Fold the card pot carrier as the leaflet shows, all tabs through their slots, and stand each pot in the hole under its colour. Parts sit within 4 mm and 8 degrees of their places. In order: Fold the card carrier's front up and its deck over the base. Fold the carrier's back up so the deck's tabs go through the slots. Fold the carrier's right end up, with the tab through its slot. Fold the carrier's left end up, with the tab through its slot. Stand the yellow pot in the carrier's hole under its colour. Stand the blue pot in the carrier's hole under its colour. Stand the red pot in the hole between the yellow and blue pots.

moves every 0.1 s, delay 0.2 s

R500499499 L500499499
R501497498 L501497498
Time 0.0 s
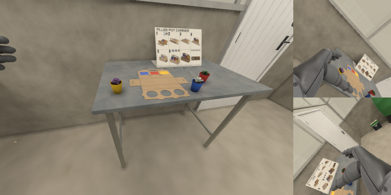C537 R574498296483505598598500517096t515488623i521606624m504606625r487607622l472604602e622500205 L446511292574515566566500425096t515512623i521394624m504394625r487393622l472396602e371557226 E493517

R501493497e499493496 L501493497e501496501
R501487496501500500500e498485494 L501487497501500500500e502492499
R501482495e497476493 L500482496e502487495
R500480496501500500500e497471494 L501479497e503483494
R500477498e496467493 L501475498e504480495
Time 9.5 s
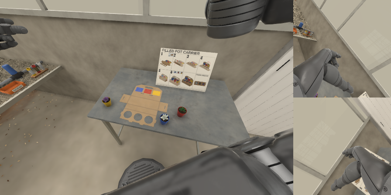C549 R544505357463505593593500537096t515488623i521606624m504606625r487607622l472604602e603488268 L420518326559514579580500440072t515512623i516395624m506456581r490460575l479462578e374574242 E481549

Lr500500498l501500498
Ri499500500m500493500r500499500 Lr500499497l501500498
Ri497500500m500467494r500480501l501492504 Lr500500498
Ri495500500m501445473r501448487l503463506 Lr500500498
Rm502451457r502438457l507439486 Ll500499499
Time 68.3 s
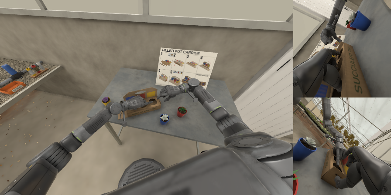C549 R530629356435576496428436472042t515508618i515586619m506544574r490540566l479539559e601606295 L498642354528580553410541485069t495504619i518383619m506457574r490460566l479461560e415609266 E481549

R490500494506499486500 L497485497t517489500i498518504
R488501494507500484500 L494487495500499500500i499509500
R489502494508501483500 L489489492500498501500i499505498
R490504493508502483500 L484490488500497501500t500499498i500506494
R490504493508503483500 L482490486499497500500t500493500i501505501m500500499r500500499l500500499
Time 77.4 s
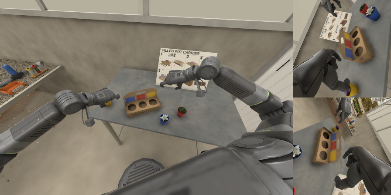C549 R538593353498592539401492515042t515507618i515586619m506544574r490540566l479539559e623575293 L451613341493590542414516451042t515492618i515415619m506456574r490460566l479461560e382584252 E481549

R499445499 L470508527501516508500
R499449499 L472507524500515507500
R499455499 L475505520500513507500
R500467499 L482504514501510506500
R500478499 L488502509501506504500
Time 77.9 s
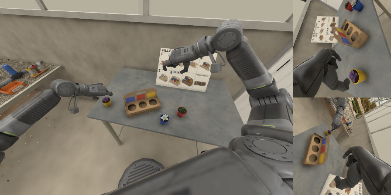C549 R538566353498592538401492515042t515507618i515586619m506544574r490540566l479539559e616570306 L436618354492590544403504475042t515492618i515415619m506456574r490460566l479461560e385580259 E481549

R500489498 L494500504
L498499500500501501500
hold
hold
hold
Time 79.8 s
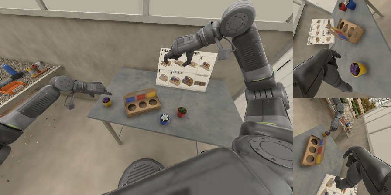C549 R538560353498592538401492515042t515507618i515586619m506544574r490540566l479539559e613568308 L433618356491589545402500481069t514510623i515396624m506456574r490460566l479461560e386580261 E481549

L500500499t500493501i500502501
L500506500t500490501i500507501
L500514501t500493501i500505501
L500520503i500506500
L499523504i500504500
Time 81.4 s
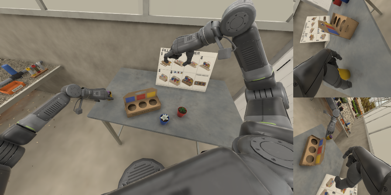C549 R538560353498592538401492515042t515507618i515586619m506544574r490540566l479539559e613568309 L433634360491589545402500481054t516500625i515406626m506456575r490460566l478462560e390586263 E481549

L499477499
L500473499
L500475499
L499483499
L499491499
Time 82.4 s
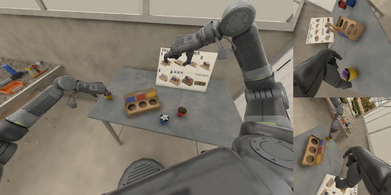C549 R538560353498592538401492515042t515507618i515586619m506544574r490540566l479539559e613568309 L433621360491589545402500481054t515500625i515406626m506456575r490460566l479461560e388581264 E481549

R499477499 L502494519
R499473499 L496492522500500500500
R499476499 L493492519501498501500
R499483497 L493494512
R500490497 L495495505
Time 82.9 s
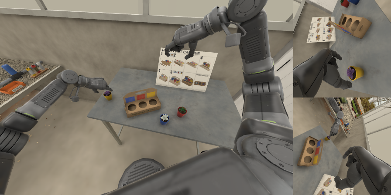C549 R538550353498592538401492515042t515507618i515586619m506544574r490540566l479539559e609564314 L433619369492590544402500482054t515500625i515406626m506456575r490460566l479461560e394579272 E481549

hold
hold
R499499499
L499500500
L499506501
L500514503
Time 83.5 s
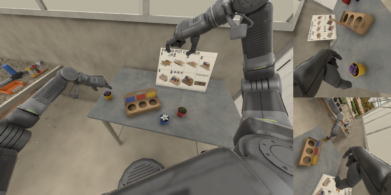C549 R538548353498592538401492515042t515507618i515586619m506544574r490540566l479539559e608563315 L432618371492589544402500481054t515500625i515406626m506456575r490460566l479461560e395578273 E481549

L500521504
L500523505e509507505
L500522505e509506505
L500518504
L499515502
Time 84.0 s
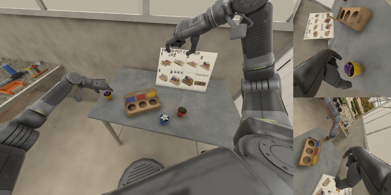C549 R538548353498592538401492515042t515507618i515586619m506544574r490540566l479539559e608563315 L432629374492589544402500481054t515500625i515406626m506456575r490460566l479461560e399582275 E481549

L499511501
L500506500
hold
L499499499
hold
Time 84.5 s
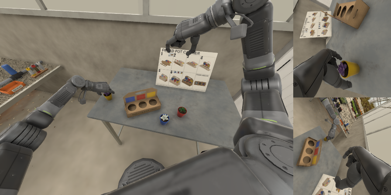C549 R538548353498592538401492515042t515507618i515586619m506544574r490540566l479539559e608563315 L431634375492589544402500481054t515500625i515406626m506456575r490460566l479461560e401584276 E481549

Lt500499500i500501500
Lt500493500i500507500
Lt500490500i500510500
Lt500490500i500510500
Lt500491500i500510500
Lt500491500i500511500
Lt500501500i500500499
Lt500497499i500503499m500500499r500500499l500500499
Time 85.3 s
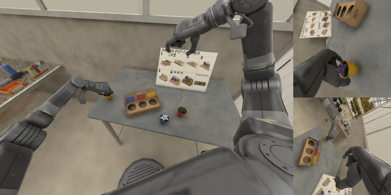C549 R538548353498592538401492515042t515507618i515586619m506544574r490540566l479539559e608563315 L432634375492589544402500481036t515488625i515419626m506456575r490460566l479461560e401584276 E481549

Lt500491499i500508499m500500497r500500497l500500497
Lt500488499i501512499
Lm500500497r500500497l501500497
Lt500486498i501514498m500500497r500500497
Lm500500497r500500497l501500498
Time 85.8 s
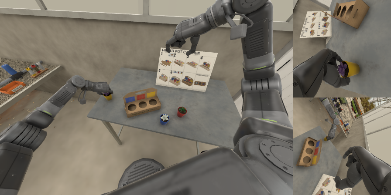C549 R538548353498592538401492515042t515507618i515586619m506544574r490540566l479539559e608563315 L432634375492589544402500481035t515488624i515421625m506456572r490460564l479461557e401584276 E481549

Lm500500497r500500497l500500498
Lm500500497r500500497l500500498
hold
Lm500500497r500499498l500499498
hold
Lm500500497r500499498
hold
L499497499m500499498r499499499l500499499
L499491499
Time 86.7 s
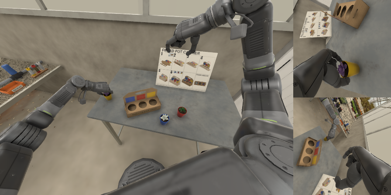C549 R538548353498592538401492515042t515507618i515586619m506544574r490540566l479539559e608563315 L432634375492589544402500481034t515488624i515421625m506456564r491459557l479459552e401584276 E481549

L499482499
L500471499501499500500r500498499
L500463498501497500500
L501456497500494500500
L502454494500492500500e486477497
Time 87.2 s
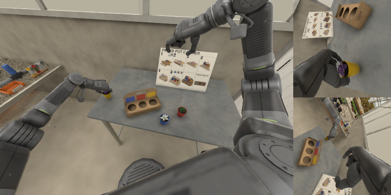C549 R538548353498592538401492515042t515507618i515586619m506544574r490540566l479539559e608563315 L431626375491589545402500480035t515488624i515421625m506455562r490458556l478458551e399580275 E481549

L507462486500490500500
L511475476500488500500
L518488464500486499500
L522495456500485499500
L524499450500484499500
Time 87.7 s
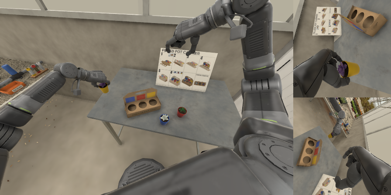C549 R538548353498592538401492515042t515507618i515586619m506544574r490540566l479539559e608563314 L435608368483589542407499463035t515488624i515421625m506455562r490457556l478458551e389573269 E481549

L526499449500483499500
L530499452499483500500
L534499457499483500500
L542500468500483499500
L549501479500483499500
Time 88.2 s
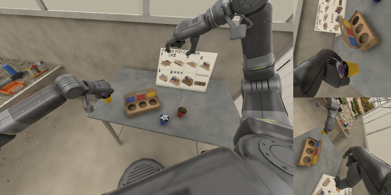C549 R538548353498592538401492515042t515507618i515586619m506544574r490540566l479539559e608563315 L448608343471589536422500438035t515488624i515421625m506455562r490457556l478458551e385576262 E481549

L553501494500486500500e542510543
L554501505500488500500e549506544
L554501511500489500500e555504542
L553501513500490500500
L552502514500491500500
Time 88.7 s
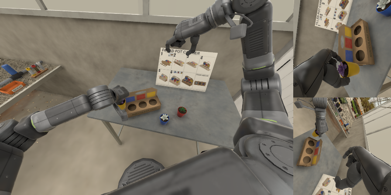C549 R538548353498592538401492515042t515507618i515586619m506544574r490540566l479539559e608563315 L471609337464589528439500421035t515488624i515421625m506455562r490457556l478458551e401580277 E481549

L552501514500491500500
L552501514500491500500e557490522
L551502514501491500500e555474521
L548502514501492500500e552465518
L541503514501493499500e548472511
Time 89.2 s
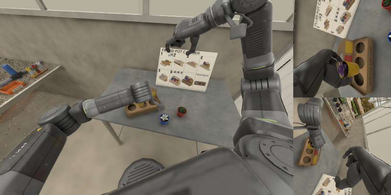C549 R537548353498592538401492515042t515507618i515586619m506544574r490540566l479539559e607563315 L501610345459589520455499411035t515488624i515421625m506455562r490457556l478458551e437576295 E481549

L527508516500495499500e537488504
L513512518500497499500
L502514516
L497510512
L497506506
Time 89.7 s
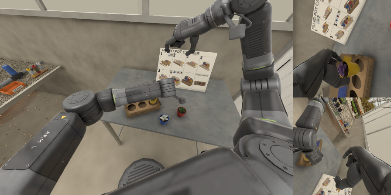C549 R537548353498592538401492515042t515507618i515586619m506544574r490540566l479539559e606563315 L517615354457589515465499406035t515488624i515421625m506455562r490457556l478458551e453570297 E481549

L498501501501500500500t499486499
hold
hold
hold
hold
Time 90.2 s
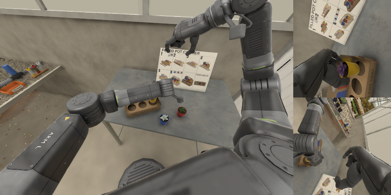C549 R537548353498592538401492515042t515507618i515586619m506544574r490540566l479539559e607563315 L516618357457589516465500406035t514488624i515421625m506455562r490457556l478458551e453571297 E481549

hold
L499498499
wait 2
L499504498
L499510498
L500514499
L500514499
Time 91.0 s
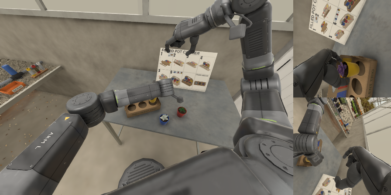C549 R537548353498592538401492515042t515507618i515586619m506544574r490540566l479539559e607563315 L516619357457589516465500406035t514488624i515421625m506455562r490457556l478458551e453572297 E481549

L500514498
L499514498
L499514499t502486499
L499512499
L500510498e504512496
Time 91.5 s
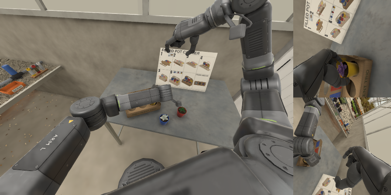C549 R537548353498592538401492515042t515507618i515586619m506544574r490540566l479539559e607563315 L516627357457589516465500406035t514488624i515421625m506455562r490457556l478458551e454577295 E481549

L500509498e504513495
L500508499
L499506499
hold
L499500499
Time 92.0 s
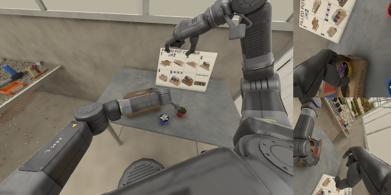C549 R537548353498592538401492515042t515507618i515586619m506544574r490540566l479539559e607563315 L516633357457589516465500406035t515488625i515421625m506455562r490457556l478458551e455581294 E481549

hold
hold
Lt500490499i501510499
Lt500496500i501503500
Lt500501500i500499500
Lt500501500i500499500
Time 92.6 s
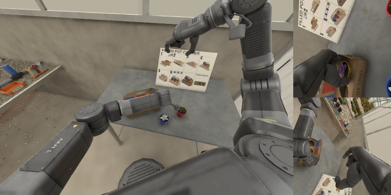C549 R537548353498592538401492515042t515507618i515586619m506544574r490540566l479539559e607563315 L516634357457589516465500406035t515488625i515421625m506455562r490457556l478458551e455582294 E481549

Lt500502500i500499500
Lt500502500i500498500
Lt500504500i500496500
Lt500502500
Lm500501503r500502502l500501501
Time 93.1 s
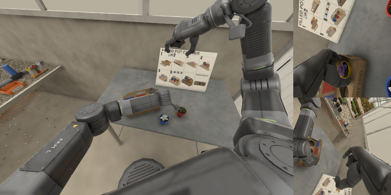C549 R537548353498592538401492515042t515507618i515586619m506544574r490540566l479539559e607563315 L516634357457589516465500406039t515490625i515418625m506455562r490457556l478458551e455582294 E481549

Lm500501506r500501504l500501503
L499498498r500503505l500501503
L499492498m500500506r500501506l501501506
R499499498500499499500 L500485498m500500506l500500503
R499499498501494499500 L500479496r500499503l500500503
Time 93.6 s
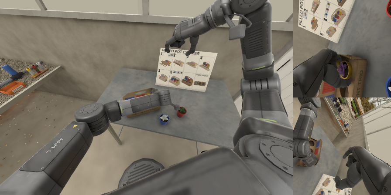C549 R537548353498592538401492515042t515507618i515586619m506544574r490540566l479539559e607563315 L516633357457589516465500406042t515492625i515415625m506456568r490460560l478460554e455581294 E481549

R499502496502488499500 L501476493m500500503r500500502l500500502
R500510491502485499500 L501473487r500500502
R500520484502484499500 L501473480
R499532476502485499500 L491475479502501499500l501501501
R499541470502485499500 L478477482503502498500e468493502
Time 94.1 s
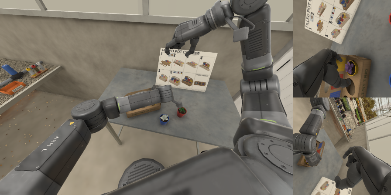C549 R537551351493592540400493497042t515507618i515586619m506544574r490540566l479539559e609566312 L517622353458589516465500407042t515492625i515415625m506456574r490460565l478460559e453577295 E481549

R498545467501485499500 L464477485504504497500
R497545468501486499500 L457476486505504496500
R497546468502486499500e520515464 L453475486505504496500
R498547468502485499500e515520466 L452475485505505496500
R499549470501485499500e507529469 L452474485506505496500
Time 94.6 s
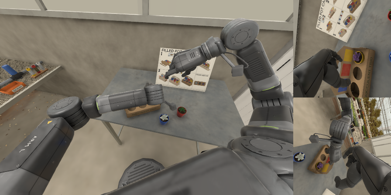C549 R536573336483590540404495471042t515507618i515586619m506544574r490540566l479539559e621575295 L502610345464590525460509409042t515492625i515415625m506456574r490460566l479461560e429575294 E481549

R499550474501486498500e501533472 L453475486506505496500
R500553479501486498500e498534472 L453474486506505496500
R500554484501486498500e497530473 L453475486505505496500
R500551489501487499500 L453475486505505496500
R499544494501489499500 L453475486505505496500
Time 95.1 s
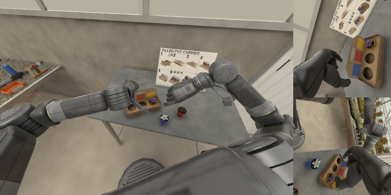C549 R536600323475589537415498447042t515507618i515586619m506544574r490540566l479539559e622591280 L478596338473589538452522415042t515492625i515415625m506456574r490460566l479461560e400571280 E481549

R500533497500493499500 L452476486506505496500e454488450
R500521499500495499500 L453476486506505496500e459486446
R499509499 L458477487505504496500e466487447
R499503499 L463480489504504496500
L473486493503503497500
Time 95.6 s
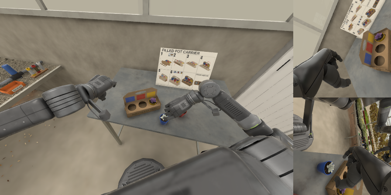C549 R536618321470589534424500435042t515507618i515586619m506544574r490540566l479539559e621596275 L455584332484586549447534423042t515492625i515415625m506456574r490460566l479461560e377565254 E481549

L482491496
R500499501 L492496498501501499500
hold
L500500500500500500500
hold
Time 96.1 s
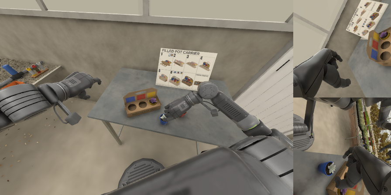C549 R536619321470589534424500435042t515507618i515586619m506544574r490540566l479539559e621597275 L445578329489584553445539426042t515492625i515415625m506456574r490460566l479461560e372563243 E481549

hold
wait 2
L499500501
R500499501 L500500502
hold
hold
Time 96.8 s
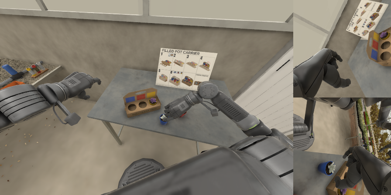C549 R536618321470589534424500435042t515507618i515586619m506544574r490540566l479539559e621597275 L445579330489584553445540426042t515492625i515415625m506456574r490460566l479461560e372563243 E481549

L499500500
hold
Ri500501501
Rt501496503i500505504
Rt501489506i499512506
Rt497485505i500514504
Rt497487502i501511501
Rt501492500i501506499
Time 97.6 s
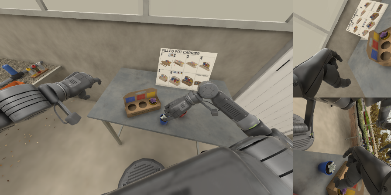C549 R536618321470589534424500435051t516502621i515594623m506544574r490540566l479539559e621597275 L445579330489584553445539426042t515492625i515415625m506456574r490460566l479461560e372563243 E481549

Rt502496499
hold
hold
hold
hold
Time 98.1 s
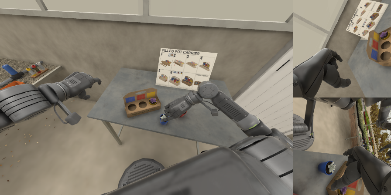C549 R536618321470589534424500435071t515488623i515604624m506544574r490540566l479539559e621597275 L445579330489584553445539426042t515492625i515415625m506456574r490460566l479461560e372563243 E481549

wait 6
R499501500t501502501i500499500
R498507502t500511502i499494501
R496514503t500510502i500495501
R495520504
R494523505t500503500i500502499
R494523505i500503498
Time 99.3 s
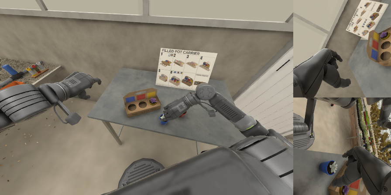C549 R535624322470589534424500435056t515498625i515594627m506544574r490540566l479539559e620599275 L445579330489584553445539426042t515492625i515415625m506456574r490460566l479461560e372563243 E481549

R496519504i500504498
R497515503i500504498
R498511502t500499500i500507498
R498506501t500507501i500501500m500500499r500500499
R499502500t500500499i500507498m500500501r499500500
